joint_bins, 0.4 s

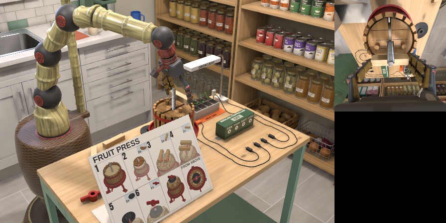R joints -23 13 17 70 17 73 -69, 601 332 266, 1 31 -95, -100 4 0, 109. Torso joints 16. Base. Camera 1558 -581 948, -65 57 -50, 66 75 -1

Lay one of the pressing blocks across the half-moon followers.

128 128 128 128 128 128 128 189 128 128 128 128
